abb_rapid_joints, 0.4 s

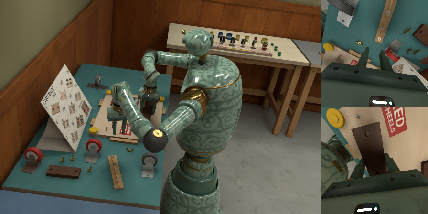R joints 95 9 -88 118 -131 114 -16, 326 20 105, 0 1 -100, 100 -5 0, 55. L joints 75 73 -53 125 140 -132 38, 390 337 158, 0 0 -100, 87 49 0, 31. Torso joints 287. Base. Camera 41 1597 1073, 12 -86 -50, -97 -20 12
T_ROB_R: MoveAbsJ [94.5,9.2,-88.3,118.1,-131.2,113.5,-15.7], vmax, fine, tool0;
T_ROB_R: g_MoveTo 55.2;
T_ROB_L: MoveAbsJ [74.5,72.8,-53.2,125.2,140.3,-132.2,38.2], vmax, fine, tool0;
T_ROB_L: g_MoveTo 30.8;
Set_torso [287.0];
Set_base [0.0,0.0,0.0];

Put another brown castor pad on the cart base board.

T_ROB_R: MoveAbsJ [93.7,0.4,-91.1,110.2,-131.4,109.8,-23.5], vmax, fine, tool0;
T_ROB_R: g_MoveTo 45.2;
T_ROB_L: MoveAbsJ [74.6,72.8,-53.1,125.2,140.3,-132.2,38.2], vmax, fine, tool0;
Set_base [0.0,0.2,0.0];
